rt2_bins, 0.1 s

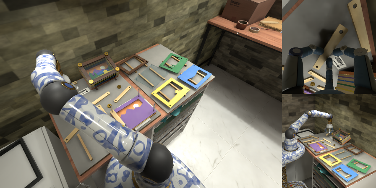R 658 109 47, 0 0 -100, 47 -89 0, 24, tips 0 -23 133, 16 10 131, -15 10 131. Base. Camera 0 103 663, 50 -40 -77, -63 -78 0

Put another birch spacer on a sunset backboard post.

0 128 128 128 128 128 128 238 128 128 128 128 128 128 128 128 128 128 128 128
